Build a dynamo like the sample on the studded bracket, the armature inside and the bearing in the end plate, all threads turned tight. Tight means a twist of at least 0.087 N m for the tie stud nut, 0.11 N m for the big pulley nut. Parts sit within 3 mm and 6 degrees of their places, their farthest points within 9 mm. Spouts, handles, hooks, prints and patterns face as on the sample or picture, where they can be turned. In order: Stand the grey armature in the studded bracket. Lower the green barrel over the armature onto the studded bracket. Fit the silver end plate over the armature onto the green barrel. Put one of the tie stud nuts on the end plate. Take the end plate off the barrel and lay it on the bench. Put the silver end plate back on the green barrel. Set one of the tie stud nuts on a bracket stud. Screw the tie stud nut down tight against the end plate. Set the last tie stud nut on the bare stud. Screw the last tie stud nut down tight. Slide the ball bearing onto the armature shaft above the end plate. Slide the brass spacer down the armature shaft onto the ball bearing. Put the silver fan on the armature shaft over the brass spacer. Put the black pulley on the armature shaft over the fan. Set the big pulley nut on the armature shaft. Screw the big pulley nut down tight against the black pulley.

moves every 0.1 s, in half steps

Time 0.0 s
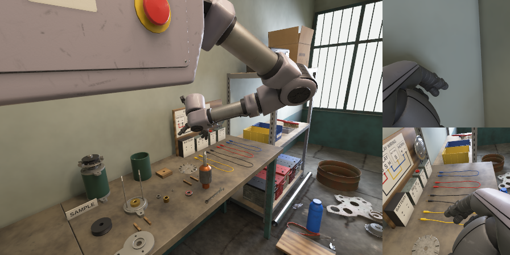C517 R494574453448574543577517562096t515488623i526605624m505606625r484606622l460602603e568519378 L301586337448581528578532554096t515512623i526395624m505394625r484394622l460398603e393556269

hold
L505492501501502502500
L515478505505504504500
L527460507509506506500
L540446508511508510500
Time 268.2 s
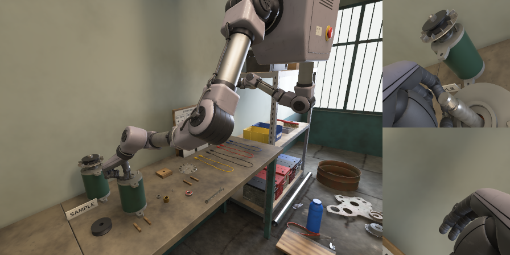C517 R544539564433565535442424530036t515522624i523573626m505573625r489540566l473538559e638552481 L420608412499600500596501473000t515464608i522445610m505456571r489460563l473462557e509538360

L500500500499512498500t501492497i499507496m500500498
L501502502499544498500m500500498r500499498l500499499
L499502503500574500500t501491496i499508495m500500498r500499498l500499498
L499502503502586499500i499509495m500500498r500499498
L500502500501586497500t502490496m500500498r500500498l500500498
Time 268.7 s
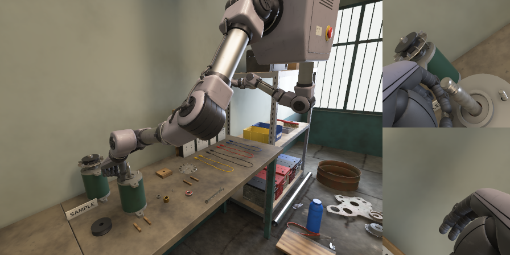C517 R543539564433565535442424530036t515522624i523573626m505573625r489540566l473538559e638552481 L420608412500600499571500430000t515464608i522445610m505456568r488459560l473461555e503533355

L501502502499584498500t502489495i499510494m500499498r500500498
L501502502500584500500i499511494m500499498r500499498l500499498
L501502502502576499500t502492496i500508495m500500499
L501500502502550499500t501498499i500502499m500501500r500500501l500500501
Lt500501500i500499500m500501501
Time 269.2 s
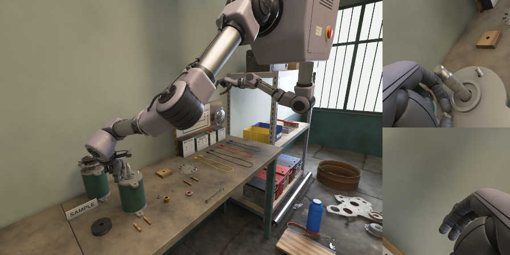C517 R544539564433565535442424530036t515522624i523573626m505573625r489540566l473538559e638552481 L420608413500600500520500402000t515464608i522445610m505456566r488458559l473461554e490526359

hold
Lt500501500i500498500m500500501
Lt500502500i500498500
Lt500503500i500496500m500500504r500501503l500501502
Lt500502500m500500505r500501504l500501504
Lm500500505r500501505
Lt501500500m500500503l500500503
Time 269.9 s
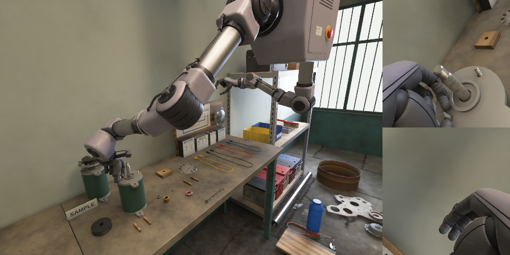C517 R544539564433565535442424530036t515522624i523573626m505573625r489540566l473538559e638552481 L420608413500600500520500402003t515467608i522440610m505457572r489460564l473462558e490526359

Lm500500502
Lr500500501
Lm500500501
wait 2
L500496500500486500500
L499490498500468500500
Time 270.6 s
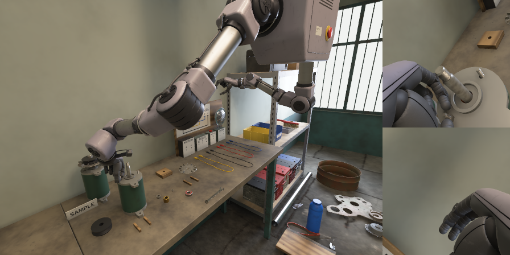C517 R544539564433565535442424530036t515522624i523573626m505573625r489540566l473538559e638552481 L420607413500600500527500404003t516467608i522440610m505457574r489460566l473462559e491526359

L500484496500448500500
L499478498500436500500
L500478500501440502500
L501482502503452501500
L500490500503472501500
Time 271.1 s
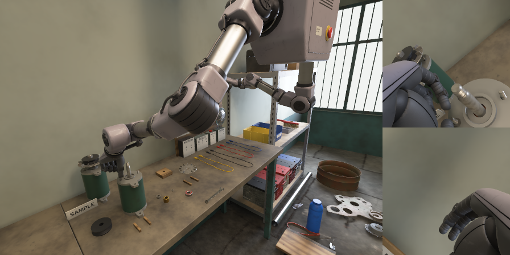C517 R544539564433565535442424530036t515522624i523573626m505573625r489540566l473538559e638552481 L420602412500600500567500426003t516467608i522440610m505457574r489460566l473462559e498527351

hold
L498500501
hold
L500500500500498500500
L500500500500488500500
L502500499498474501500
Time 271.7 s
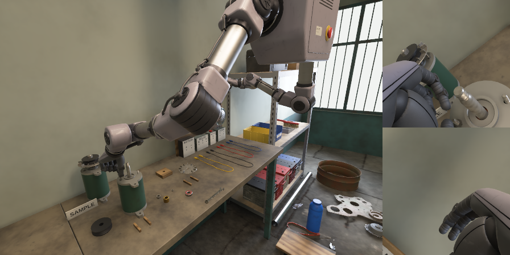C517 R544539564433565535442424530036t515522624i523573626m505573625r489540566l473538559e638552481 L420602412500600501571500429003t516467608i522440610m505457574r489460566l473462559e499528351

L502502499498456501500
L501502497500442500500
L500508500500446500500
L500514500500462500500
L500520500500482500500
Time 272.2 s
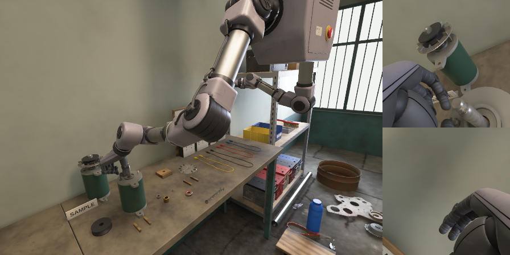C517 R544539564433565535442424530036t515522624i523573626m505573625r489540566l473538559e638552481 L420604412500600500593500463003t516467608i522440610m505457574r489460566l473462559e506535356

L502522499
L500520500
L500514500t500499500i500502500
Lt500495500i500505500
L500502500
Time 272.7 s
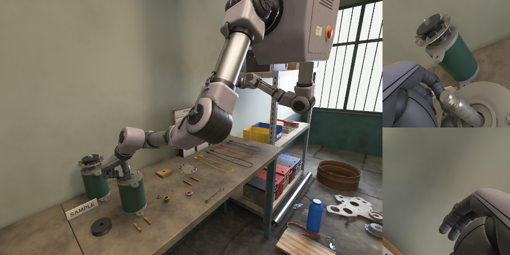C517 R544539564433565535442424530036t515522624i523573626m505573625r489540566l473538559e638552481 L420608412500600500594500465001t516466608i522442610m505457574r489460566l473462559e507537358

Lt500496500i500505500
L498500501500498500500t500502500i500505500
Lt501499498i500503498
L500502500t501496497i500503497m500500499r500500499l500500499
Lt501493497i500503497m500500498r500500498l500500498
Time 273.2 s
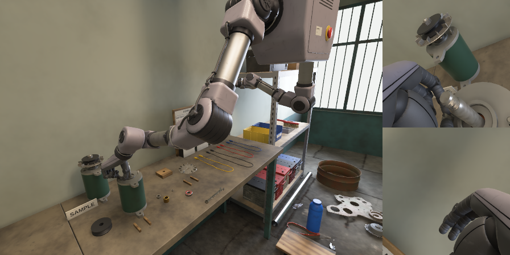C517 R544539564433565535442424530036t515522624i523573626m505573625r489540566l473538559e638552481 L420608412500600500594500466000t515466608i521446609m505457574r489460566l473462559e508537359

Lt501493498i500505498m500500497r500500497
Lt501493498m500500497l500500498
Lt501492497i500506497r500500498
L500502500500504500500t501491496i499507496m500500498
L500502500500524500500
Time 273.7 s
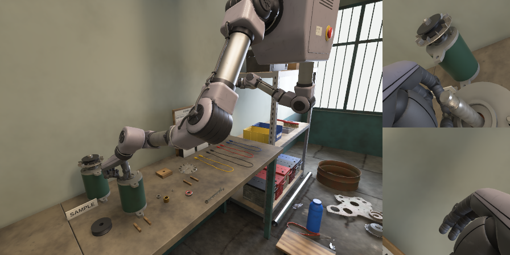C517 R544539564433565535442424530036t515522624i523573626m505573625r489540566l473538559e638552481 L420608412500600500594500465000t515465609i521446610m505457570r489460562l473462556e507537358

L498502501500546500500t501490495i499508495r500499499l500500499
L498502501500560500500
L499500503500566500500t501489495i499509494m500500499r500499499l500499498
L499500503500566500500t502488495i499510494m500500498r500500499
L498502501500566500500
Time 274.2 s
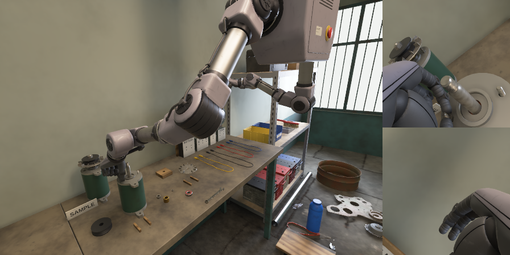C517 R544539564433565535442424530036t515522624i523573626m505573625r489540566l473538559e638552481 L420608413500600500566500425000t515465608i521446610m505456568r488459561l473461555e500531354

L498502501499564498500t502487494i499511493r500500499
L499502503499562498500t501489495i499509494
L501502502502542499500t500496498i500504498
Lt499500500i500501500r500500501
Li500499500
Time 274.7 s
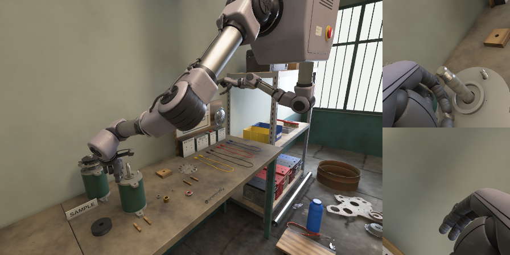C517 R543539564433565535443424530036t515522624i523573626m505573625r489540566l473538559e638552481 L420608413500600500531500405000t516466609i522446610m505457567r488459560l473461554e492527358

Lt500501500
L500500500t500502500i500498500
Lt500504500i500497500
Li500496500m500500501l500500501
L500500500t500501500i500496500m500500504r500501502l500501503
Lt500498500i500498500m500500505r500501504l500501504
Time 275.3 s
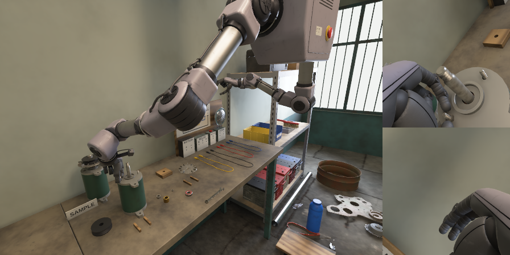C517 R544539564433565535442424530036t515522624i523573626m505573625r489540566l473538559e638552481 L420608413501600500531500405005t515469609i522441610m505457569r489459561l473461556e492527358

Lm500500505r500501504
Ll500500502
hold
Lr500500501
hold
L500500500500498500500
L500500500498484501500
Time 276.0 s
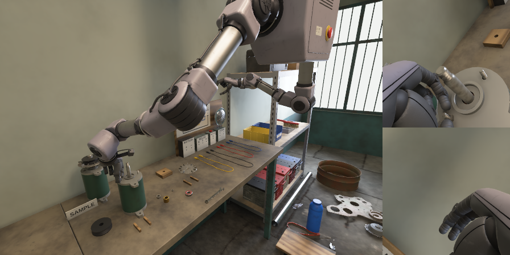C517 R544539564433565535442424530036t515522624i523573626m505573625r489540566l473538559e638552481 L420608413500600500531500405003t515467609i522440610m505457574r489460566l473462559e492527358

L501502497498464501500
L502502496500442500500
L502500496501428502500
L502500499501418502500
L501500502501414502500
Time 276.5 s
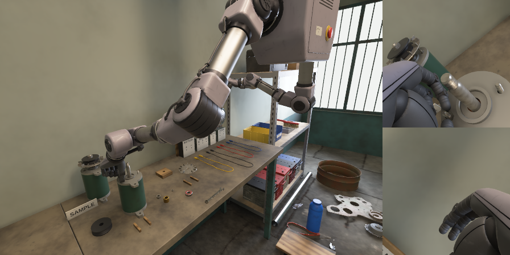C517 R544539564433565535442424530036t515522624i523573626m505573625r489540566l473538559e638552481 L420608412501600499573499432003t515467609i522440610m505457574r489460566l473462559e502532355

L500500500501410502500
L502498499499408503500
L501498497499410503500
L502500499499426503500
L499500498498448501500t500497500i500503500
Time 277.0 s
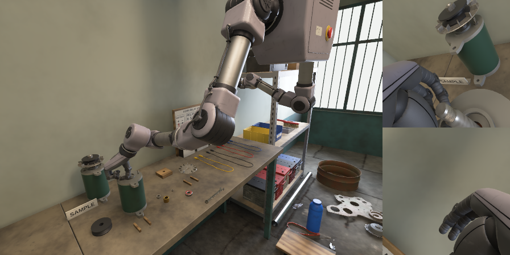C517 R544539564433565535442424530036t515522624i523573626m505573625r489540566l473538559e638552481 L420608412500600501600500501003t515467609i522440610m505457574r489460566l473462559e510541365

L499500498498474501500t500495500i499505500
L498500501i500505500
Lt501501500i500505500
Lt501501499i500505500
Lt501498498i500502498
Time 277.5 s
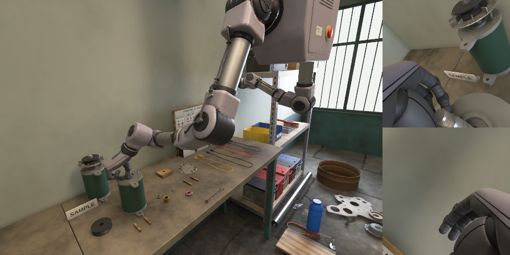C517 R544539564433565535442424530036t515522624i523573626m505573625r489540566l473538559e638552481 L420607411499600501599501512000t515465609i521446610m505457574r489460566l473462559e511543367

Lt502488494i499509493m500500498r500500498l500500499
Lt503481490i499515488m500500497r500500497l500500497
Lt504478488i499518486m500500497r500500497
Lt504478487i498519485m500500497r500500497l500500498
Lm500500497r500500497l500500498
Lm500500497r500500497l500500498
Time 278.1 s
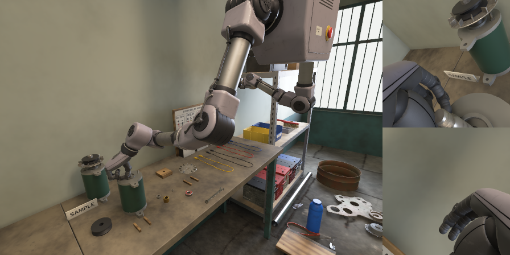C517 R544539564433565535442424530036t515522624i523573626m505573625r489540566l473538559e638552481 L420608411499600501599501512000t515464609i521446610m505457569r489460561l473462556e511543367

Lm500500497r500500497l500500498
Lt502486493i499513492m500500499r500500499
Lt501498499i500502499m500500501r500500501l500500501
Lt500501500i500499500m500500502r500500502
L501504502
Lt500502500i500498500
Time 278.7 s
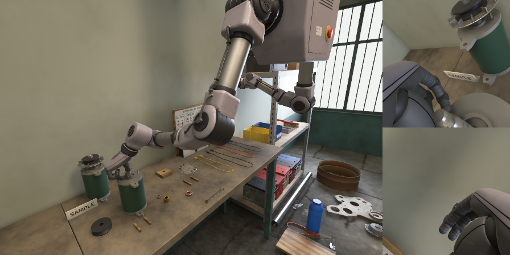C517 R544539564433565535442424530036t515522624i523573626m505573625r489540566l473538559e638552481 L420608411499600501599501512000t514466609i522445610m505457569r489460561l473462555e511543367

L501502502i500498500
Lt500503500i500498500
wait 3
Lt502496500i500503500m500500506r500500505l500501504
Lt501493500i499506500
hold
Lt501500500i500502499
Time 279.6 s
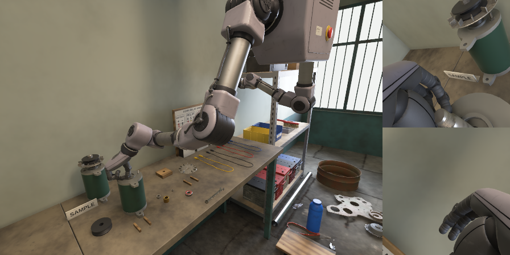C517 R544539564433565535442424530036t515522624i523573626m505573625r489540566l473538559e638552481 L420607411499600501599501512000t514465610i521446611m505457574r489460566l473463559e511543367

Lt502493496i500507495m500500499r500500499
Lt503485491i499514489m500500497r500500497l500500498
Lt504478486i498519484
Lm500500497r500500497l500500497
Lt505478486i499520484m500500497r500500497
Lt503486493i499513492m500500499r500500499
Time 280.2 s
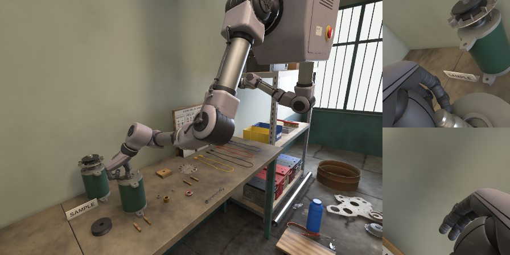C517 R544539564433565535442424530036t515522624i523573626m505573625r489540566l473538559e638552481 L420608411499600501599501512000t514465609i521446610m505456570r489460561l473463556e511543367

Lt501498499i500503499m500500501r500500501l500500501
Lt500501500i500499500m500500502r500500502
L501504502
Lt500502500i500498500
Lt500502500i500498500
Lt500503500i500497500
Lt500503500i500498500
hold
Lt501502500
hold
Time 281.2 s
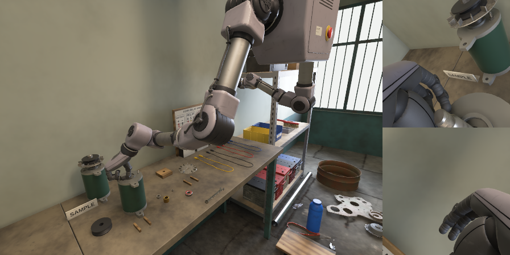C517 R544539564433565535442424530036t515522624i523573626m505573625r489540566l473538559e638552481 L420608411500600501599500512004t514469609i522443610m505457572r489460563l473463557e511543368

hold
Lt501495499i500504499m500500503r500500503l500500503
Lt501493499i499506499
Lt501494500m500500502
Lt501496500i500501500
Lt501494497i499506496m500500499r500500499l500500499
Lt503487492i499513490m500500497r500500497l500500498
Lt504480487i499519485l500500497
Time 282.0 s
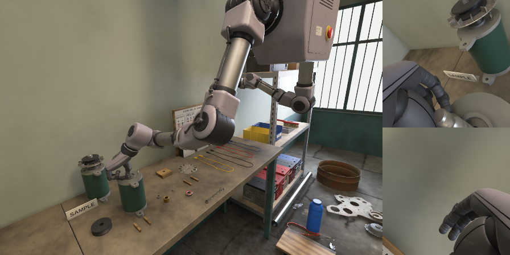C517 R544539564433565535442424530036t515522624i523573626m505573625r489540566l473538559e638552481 L420608411499600501599501512000t515465609i521446610m505457573r489460565l473463559e511543368

Lm500500497r500500497
Lt504478487i498520485m500500497r500500497l500500497
Lm500500497
Lm500500497r500500497l500500498
Lm500500497l500499498
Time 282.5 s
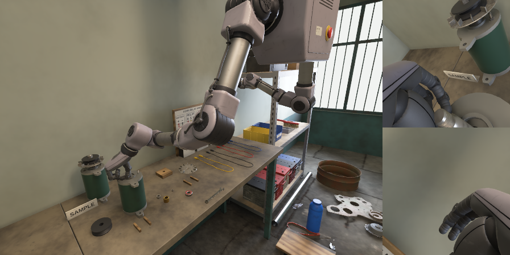C517 R544539564433565535442424530036t515522624i523573626m505573625r489540566l473538559e638552481 L420608411499600501599500512000t515465609i521446610m505456568r489460560l473463555e511543368

Lm500500497r500499497l500499498
Lt503486493i499513492m500500499r500500499l500500499
Lt501498499i500503499m500500501r500500501l500501501
Lt500501500i500499500m500500502
hold
Lt500502500i500498500
Li500498500
Lt500503500i500497500
Lt500503500i500498500
hold
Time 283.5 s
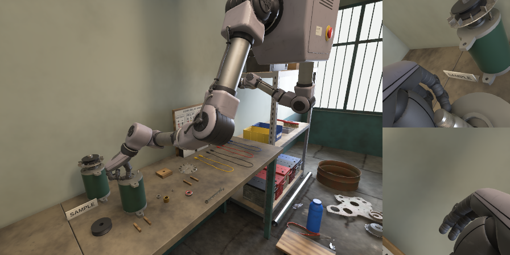C517 R544539564433565535442424530036t515522624i523573626m505573625r489540566l473538559e638552481 L420608411500600500599500512004t514468609i522443610m505456568r489459559l473463554e511543368

hold
Lt502495500i500503500m500500507r500501507l500500505
Lt501493500i499505500
Li499505500m500500505r500500505
Lt501499500i500501500
Lt502496497i500505496m500500499r500500499
Lm500500498r500500498l500499499
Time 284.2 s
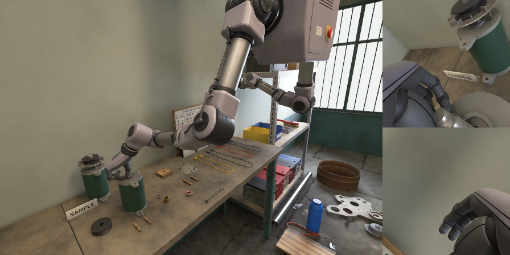C517 R544539564433565535442424530036t515522624i523573626m505573625r489540566l473538559e638552481 L420608411499600500599500512000t515465609i521446609m505457573r489460565l473462559e511543368

Lt501495497m500500497l500499498
Lt501494497i499506497r500499498
Lt501493497m500500498r500499498l500500498
Lt502492497i500507497m500500498
hold
L501502502499510498500t502491496i499508496r500500499l500500499
L499502503499532498500
L499502503498552501500t502490495i499509495m500500499r500500499
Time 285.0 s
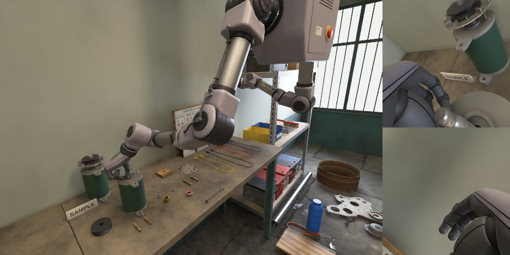C517 R543539564433565535442424530036t515522624i523573626m505573625r489540566l473538559e638552481 L420608412500600500600500503000t515465609i521446610m505457570r489459562l473462556e510542366

L499502503498562501500t502489494i499510494m500500498r500500499l500499499
L499502503500564500500
L501502502500564500500t502487493i499511493r500500499
L501502502500564500500r500499499l500500499
L501502502500564500500t502486493i499512493m500499499r500499498
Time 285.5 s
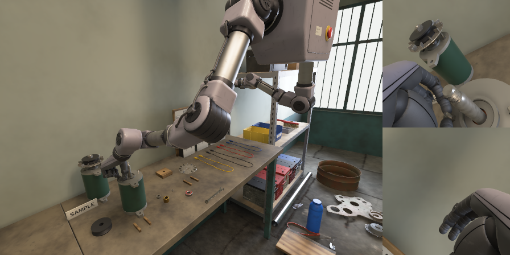C517 R543539564432565535442424530036t515522624i523573626m505573625r489540566l473538559e638552481 L419608412499600500586500449000t515465609i521446610m505457568r488459560l473461555e505535357

L501502502500554500500t501491496i499508496m500500499r500500499
L503502501500530500500t500498499i500502499m500501500r500501501l500500501
Lt500501500i500499500m500501501
Lm500500501
Lt500502500i500499500
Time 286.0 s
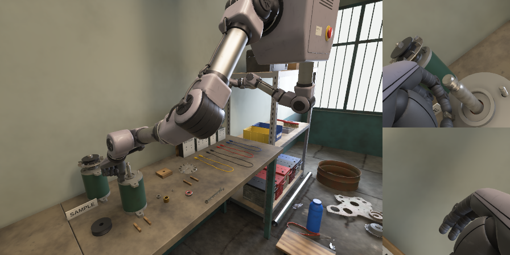C517 R544539564433565535442424530036t515522624i523573626m505573625r489540566l473538559e638552481 L419608413499600500571501430000t515465609i522445610m505457568r489459561l473461555e501531355

Lt500502500i500499500
Lt500504500i500496500
Lt500502500i500495500
hold
Lt500499500m500500502r500500502l500501501
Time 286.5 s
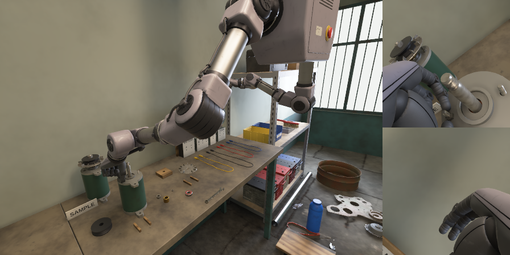C517 R544539564433565535442424530036t515522624i523573626m505573625r489540566l473538559e638552481 L420608412499600500571500430005t515469609i522440610m505457568r489459561l473461555e501532355

Lm500500504r500500504l500501503
Lm500500505l500501503
Lr500501503l500500503
Lm500500502
Ll500500501
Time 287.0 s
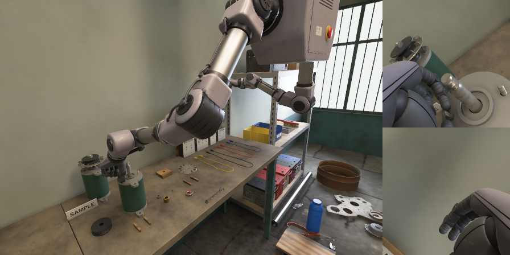C517 R544539564433565535442424530036t515522624i523573626m505573625r489540566l473538559e638552481 L420608412499600500571500430004t515468609i522440610m505457574r489460566l473462559e501532355

L500500500500494500500
L500500500500480500500
L502502499499466498500
L502502499499460498500
L500500500500466500500
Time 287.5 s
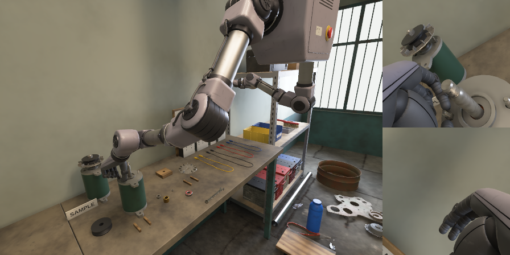C517 R544539564433565535442424530036t515522624i523573626m505573625r489540566l473538559e638552481 L420608412501600500585499448004t515468609i522440610m505457574r489460566l473462559e505534356

L498498501501480502500
hold
hold
Lt501497500i500503500
Lt501495500i500505500
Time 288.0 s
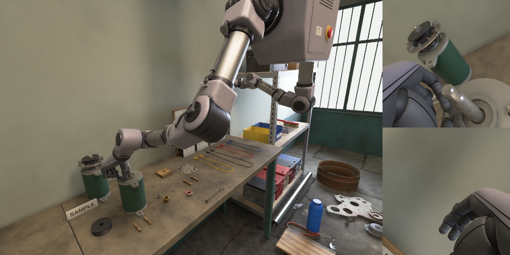C517 R544539564433565535442424530036t515522624i523573626m505573625r489540566l473538559e638552481 L420608412500600500588500453002t515466609i522441610m505457574r489460566l473462559e506536357

Li499506500
Lt500501499i500506499
Li500506499
Lt501496497i500504497
Lm500500499r500499499l500500499
